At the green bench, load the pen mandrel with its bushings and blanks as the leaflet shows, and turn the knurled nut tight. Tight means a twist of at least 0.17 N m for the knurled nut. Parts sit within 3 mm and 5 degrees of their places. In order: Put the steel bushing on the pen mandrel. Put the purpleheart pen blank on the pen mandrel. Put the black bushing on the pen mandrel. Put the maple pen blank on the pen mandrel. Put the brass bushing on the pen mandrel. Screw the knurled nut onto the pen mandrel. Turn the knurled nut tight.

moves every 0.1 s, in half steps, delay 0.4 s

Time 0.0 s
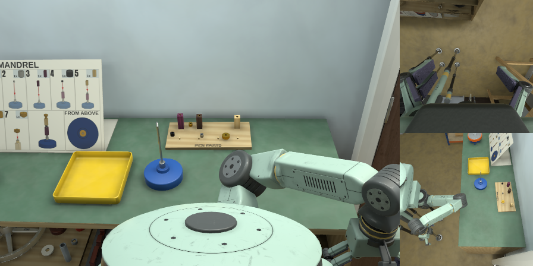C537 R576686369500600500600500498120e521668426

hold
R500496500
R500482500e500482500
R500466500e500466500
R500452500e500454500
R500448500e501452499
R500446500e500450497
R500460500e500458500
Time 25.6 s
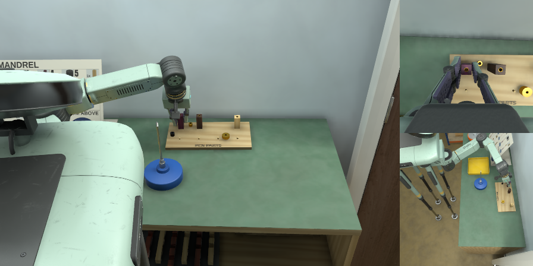C537 R476695527501593538600500497020e389652479

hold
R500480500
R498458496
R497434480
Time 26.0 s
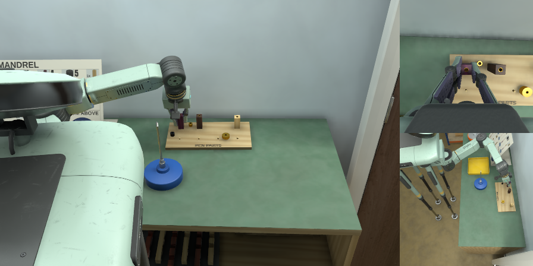C537 R476695527501593538600500497019e389652479

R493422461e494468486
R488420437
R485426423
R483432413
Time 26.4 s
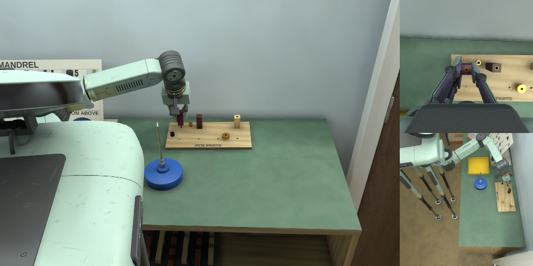C537 R476689526501593537600500497019e390650479

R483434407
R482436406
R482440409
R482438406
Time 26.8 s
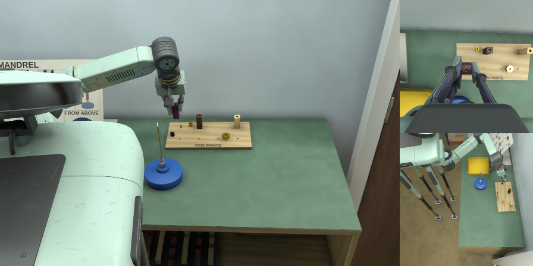C537 R473673513502592538600500497019e387643475

R482438409
R483438407
R483442410
R486452424499502501500
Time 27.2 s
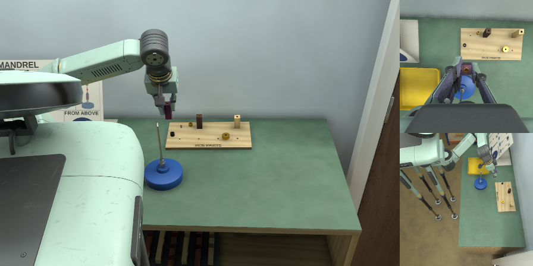C537 R470659493502592538600500497019e384634469

R490464444
R494480472
hold
R500500500
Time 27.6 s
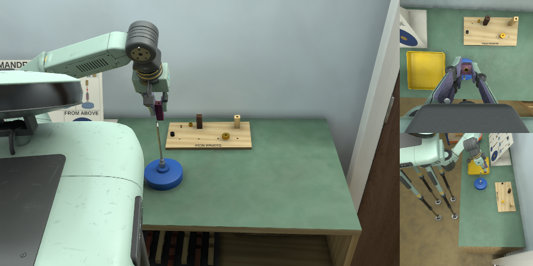C537 R466647474502592538600500496019e383626463

hold
hold
R500500500494500500500
R500498500489500500500
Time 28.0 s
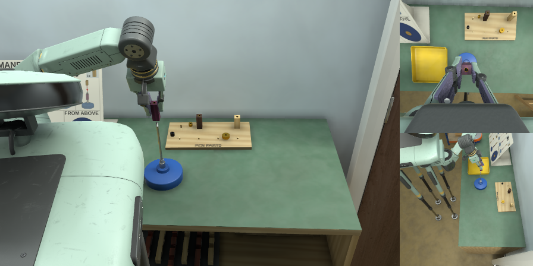C537 R465643469501593538600500496019e383623460

R500498500489500500500
hold
hold
R500506500500500497500
R499514501
